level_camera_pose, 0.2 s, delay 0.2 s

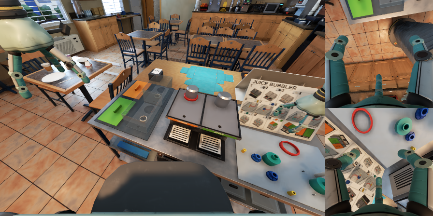R 615 421 314, 0 100 0, -100 0 3, 98, tips 0 -57 147, 49 28 147, -49 28 147. L -321 179 297, 0 100 0, 100 0 0, 142, tips 0 82 147, 71 -41 147, -71 -41 147. Base. Camera 616, 0 72 69, 100 0 0
R654605329500600500400500503098t500500500i500500500m500500500 L420545324500600500600500500142t500500500i500500500m500500500 B500500500

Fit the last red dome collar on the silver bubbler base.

R675619319500600500400500503098i501500500
